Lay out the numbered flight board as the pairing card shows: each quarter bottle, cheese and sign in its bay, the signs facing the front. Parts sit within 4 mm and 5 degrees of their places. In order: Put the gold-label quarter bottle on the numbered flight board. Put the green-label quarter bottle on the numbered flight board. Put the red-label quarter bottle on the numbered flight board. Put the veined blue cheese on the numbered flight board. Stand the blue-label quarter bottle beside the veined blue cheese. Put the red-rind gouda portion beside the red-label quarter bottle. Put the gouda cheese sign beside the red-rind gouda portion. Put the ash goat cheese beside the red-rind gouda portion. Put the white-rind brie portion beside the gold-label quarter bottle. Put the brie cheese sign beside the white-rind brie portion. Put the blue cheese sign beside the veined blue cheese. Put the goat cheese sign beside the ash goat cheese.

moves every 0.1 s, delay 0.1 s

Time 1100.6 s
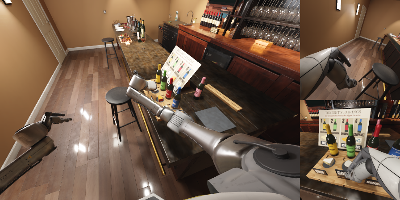C544 R496637427483582554597504524000t517541635i518555635m507549567r489546560e535614328 L369636356531570564590501456029t513481634i517417636m507453580r489456572e358604225 E482544

Rt505515495
Rt505515495
R501500499499500499500t505515495
R500502500495500497500t505515495
R499504500492501496500t505515495
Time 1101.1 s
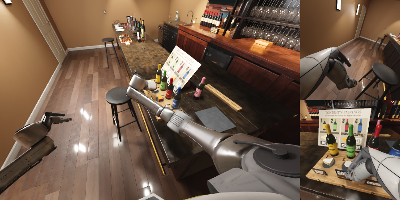C544 R495637427484584552597503524000t517541635i518555635m507549567r489546560e534613329 L369636356531570564590501456029t513481634i517417636m507453580r489456572e358604225 E482544

R499504500494501497500t505515495
R501503500t505515495
R502503499t505515495
R503504498t505515495
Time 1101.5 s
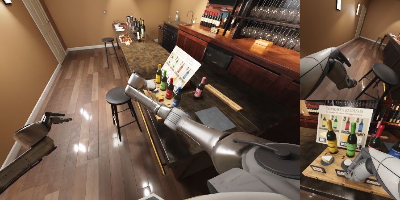C544 R495639427487587547597502523000t517541635i518555635m507549567r489546560e531611330 L369636356531570564590501456029t513481634i517417636m507453580r489456572e358604225 E482544

R502504499502500501500t505515495
R502504499504500502500t505515495
R502504498507499503500t505515495
R503504496508500503500t505515495
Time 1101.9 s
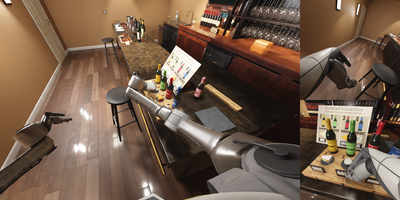C544 R495641427485584552597503523000t517541635i518555635m507549567r489546560e533613328 L369636356531570564590501456029t513481634i517417636m507453580r489456572e358604225 E482544

Rt505515495
Rt505515495
Rt505515495
Rt505515495
Rt505515495
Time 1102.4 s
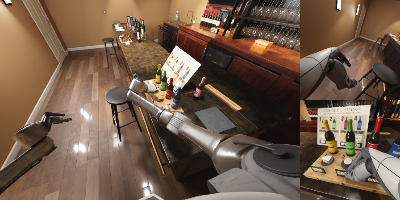C544 R495642427484582555597503523000t517541635i518555635m507549567r489546560e534615327 L369636356531570564590501456029t513481634i517417636m507453580r489456572e358604225 E482544

Rt505515495
R502500499t505515495
R502503499t505515495
R501504499t505515495
R501503499t504513496i501495498
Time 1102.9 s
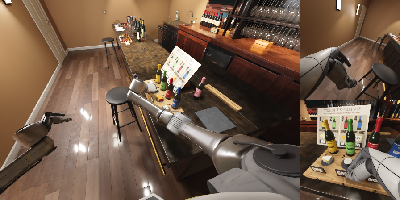C544 R495643427484582555597503523000t517541635i518555635m507549567r489546560e534615327 L369636356531570564590501456029t513481634i517417636m507453580r489456572e358604225 E482544

R501501499t502506498i500498499
Rt500499500i500501500
hold
Ri500502501
